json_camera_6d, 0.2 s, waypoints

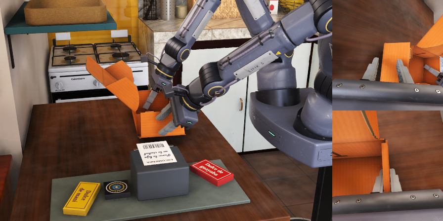R -70 -21 1456, -49 84 24, -18 -37 91, 10. L -11 39 1161, -58 52 63, -16 -83 54, 39. Base. Camera 540, -1 -93 -37
{"right": {"position": [-0.070, -0.021, 1.456], "rotation": [-0.854, -0.403, -0.328, -0.176, -0.370, 0.912], "gripper": 0.010}, "left": {"position": [-0.011, 0.039, 1.161], "rotation": [-0.800, -0.214, -0.561, -0.155, -0.828, 0.538], "gripper": 0.039}, "base": [0.000, 0.000, 0.000]}

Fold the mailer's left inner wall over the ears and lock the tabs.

{"right": {"position": [-0.071, -0.012, 1.461], "rotation": [-0.843, -0.418, -0.338, -0.181, -0.371, 0.911], "gripper": 0.009}, "left": {"position": [-0.012, 0.039, 1.168], "rotation": [-0.793, -0.173, -0.584, -0.145, -0.878, 0.457], "gripper": 0.057}, "base": [0.000, 0.000, 0.000]}
